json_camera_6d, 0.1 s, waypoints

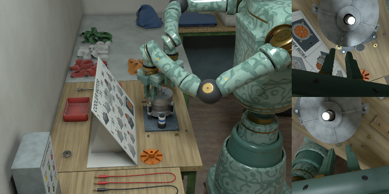R 109 -62 1613, 2 85 53, -78 -32 54, 24. L 20 -3 1516, 0 84 54, 77 34 -54, 24. Base. Camera 946, -1 -85 -53
{"right": {"position": [0.109, -0.062, 1.613], "rotation": [-0.628, 0.418, -0.656, -0.778, -0.319, 0.541], "gripper": 0.024}, "left": {"position": [0.020, -0.003, 1.516], "rotation": [0.635, -0.414, 0.652, 0.772, 0.342, -0.535], "gripper": 0.024}, "base": [0.000, 0.000, 0.000]}

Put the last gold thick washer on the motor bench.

{"right": {"position": [0.110, -0.040, 1.623], "rotation": [-0.662, 0.402, -0.633, -0.750, -0.338, 0.569], "gripper": 0.024}, "left": {"position": [0.016, 0.018, 1.531], "rotation": [0.662, -0.398, 0.635, 0.750, 0.361, -0.555], "gripper": 0.025}, "base": [0.000, 0.000, 0.000]}
